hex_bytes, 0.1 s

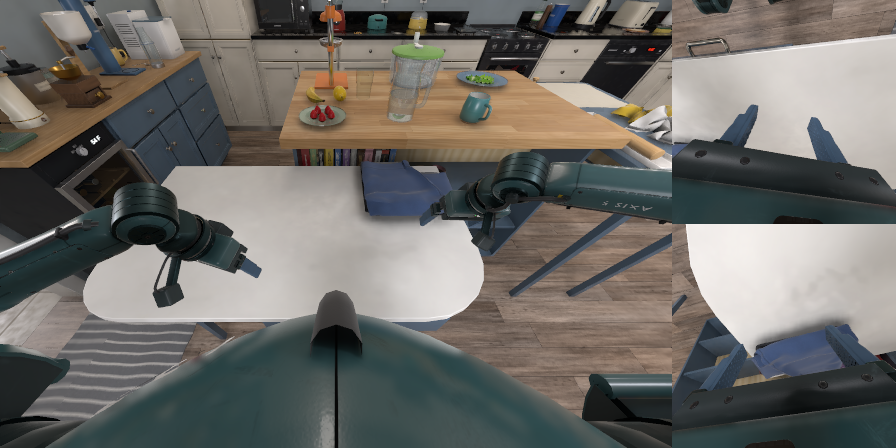R 270 402 360, -4 92 40, -100 -4 0, 110. L -199 401 237, 17 96 21, -94 9 34, 70. Base. Head 0 49. Camera 1340, 0 75 66, 100 0 0

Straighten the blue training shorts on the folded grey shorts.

8C47BA7907EB81680B0008008008008008008005C3800800800800800
